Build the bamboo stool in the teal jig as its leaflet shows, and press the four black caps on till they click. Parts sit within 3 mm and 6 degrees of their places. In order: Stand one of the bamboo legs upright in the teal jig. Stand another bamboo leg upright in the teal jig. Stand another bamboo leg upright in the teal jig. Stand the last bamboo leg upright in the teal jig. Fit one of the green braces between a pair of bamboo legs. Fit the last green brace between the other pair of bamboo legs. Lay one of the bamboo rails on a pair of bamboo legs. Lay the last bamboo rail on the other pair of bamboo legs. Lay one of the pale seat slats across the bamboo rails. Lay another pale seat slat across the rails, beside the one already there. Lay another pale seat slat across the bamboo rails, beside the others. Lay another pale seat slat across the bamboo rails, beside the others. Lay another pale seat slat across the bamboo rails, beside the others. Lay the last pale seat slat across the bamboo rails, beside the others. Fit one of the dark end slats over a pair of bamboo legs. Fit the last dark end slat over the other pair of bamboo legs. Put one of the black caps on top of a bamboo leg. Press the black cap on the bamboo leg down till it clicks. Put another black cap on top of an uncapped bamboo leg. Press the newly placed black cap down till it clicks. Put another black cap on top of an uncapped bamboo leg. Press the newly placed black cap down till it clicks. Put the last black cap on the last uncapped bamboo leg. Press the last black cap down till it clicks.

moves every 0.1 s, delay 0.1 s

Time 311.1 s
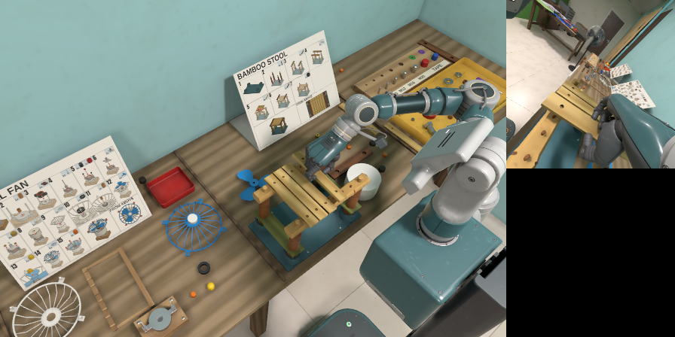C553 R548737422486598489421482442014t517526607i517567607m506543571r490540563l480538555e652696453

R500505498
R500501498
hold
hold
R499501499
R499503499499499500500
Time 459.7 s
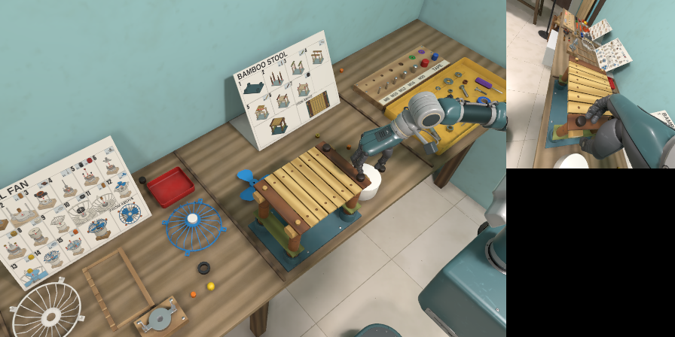C553 R584730427500600500401500488034t515523624i524572625m506571625r490540566l479539560e688697434

R519503525500504500500
R523514531500505500500
R526522534500505500500
R527527534500505500500
R526529534501505499500
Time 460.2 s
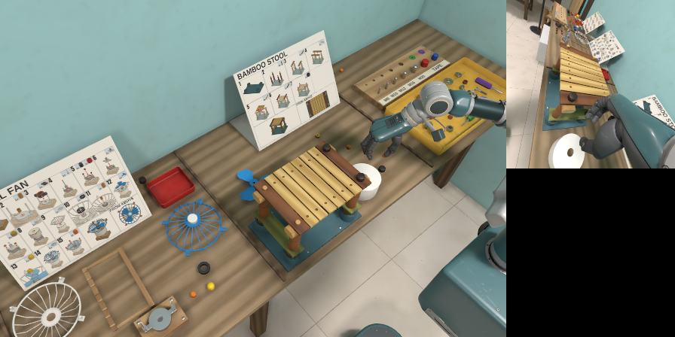C553 R595734442500600499400500495033t515523624i524571625m506571625r490540566l479539560e697698429

R524531532501506499500
R523533531501506500500
R523535530501505500500
R523536529500505500500
R522537528500505500500
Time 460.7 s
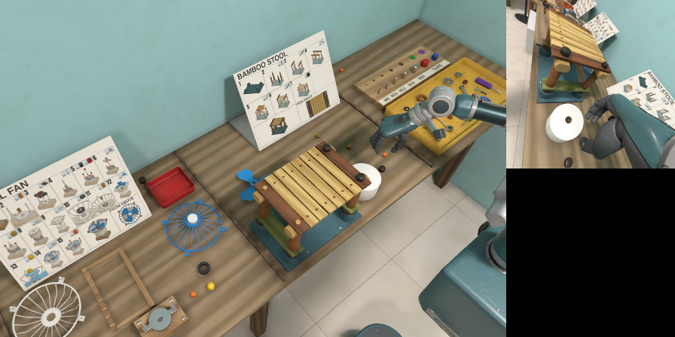C553 R609751460500600500400500505033t515523624i524571625m506571625r490540566l479539560e704700423

R518539523501505500500
R514541518501504500500e497505502
R509540511e494507504
R505536506501501500500e494508504
R502530500
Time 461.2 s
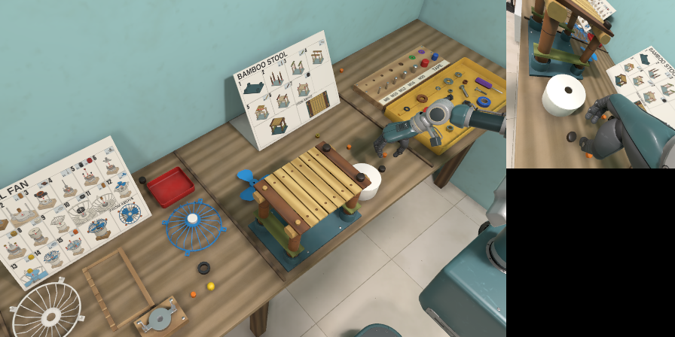C553 R618773472500600500401500512033t515523624i524571625m506571625r490540566l479539560e704703424

R500520499
R500510498
R499503498
hold
hold
